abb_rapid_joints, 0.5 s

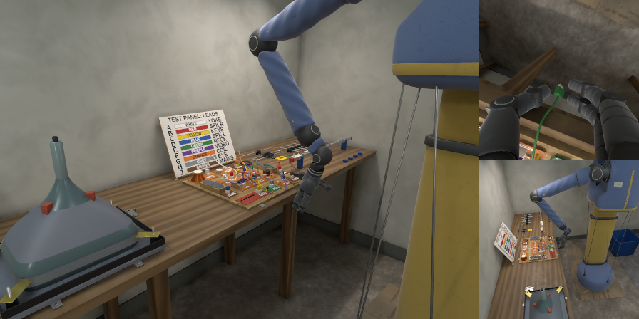R joints 0 74 -93 114 -4 -63 70, 18 -557 674, -7 -38 -92, 91 36 -22, 32, tips 0 -28 176, 15 26 178, -15 26 178. Torso joints 922. Base. Camera 953 210 1232, -59 -75 -29, -79 61 0
MoveAbsJ [-0.5,73.6,-92.5,114.3,-3.6,-63.1,70.5], vmax, fine, tool0;
g_MoveTo 32.1;
Set_thumb [0.0,-28.1,176.5];
Set_index [15.2,26.5,178.0];
Set_middle [-15.2,26.5,178.1];
Set_torso [922.0];
Set_base [0.0,0.0,0.0];

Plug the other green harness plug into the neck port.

MoveAbsJ [-0.6,73.1,-92.3,112.9,-4.0,-62.0,70.6], vmax, fine, tool0;
g_MoveTo 28.1;
Set_thumb [0.0,-24.8,176.4];
Set_index [15.2,22.9,177.8];
Set_middle [-15.2,22.8,177.9];
Set_base [-0.2,-0.1,0.0];
